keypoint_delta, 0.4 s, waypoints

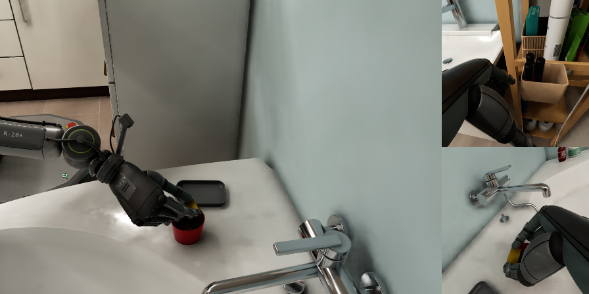R -37 593 601, 74 60 31, 39 -2 -92, 16, tips 18 32 148, 18 79 150, 8 53 77, -12 50 69, -26 49 62. L -339 330 2052, 36 88 31, 64 0 -77, 114, tips 18 13 147, 25 -124 148, 5 -124 149, -15 -125 145, -33 -123 122. Camera 670, 3 59 81, 100 -5 0

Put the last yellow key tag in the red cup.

R489507480509494486497496514t501507499i501493498m500500501r500500500l501500500 L500500500
